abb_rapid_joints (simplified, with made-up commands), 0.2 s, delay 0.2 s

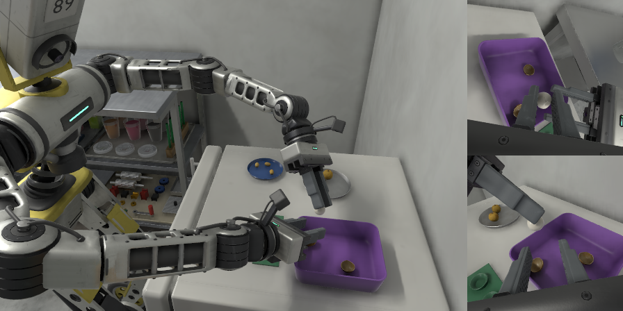R joints 94 39 -110 75 -19 16 -79, 657 -102 936, 59 71 -38, 80 -58 17, 38. L joints 92 7 -91 45 -64 44 4, 674 -60 972, 42 -66 -62, -52 -73 44, 19. Torso joints 330. Base. Camera 651 -635 1467, -22 80 -56, 97 24 -3
T_ROB_R: MoveAbsJ [93.7,38.5,-109.7,75.0,-18.6,15.8,-79.3], v10, fine, tool0;
T_ROB_R: g_MoveTo 37.6;
T_ROB_L: MoveAbsJ [92.4,7.0,-91.3,44.7,-64.5,43.5,3.7], v10, fine, tool0;
T_ROB_L: g_MoveTo 19.0;
Set_torso [330.5];
Set_base [0.0,0.0,0.0];

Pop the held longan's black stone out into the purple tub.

T_ROB_R: MoveAbsJ [94.1,52.5,-108.9,83.1,-17.2,21.2,-85.2], v300, fine, tool0;
T_ROB_L: MoveAbsJ [88.9,5.6,-89.4,42.3,-58.4,41.2,21.6], v80, fine, tool0;
T_ROB_L: g_MoveTo 17.0;
Set_torso [332.0];
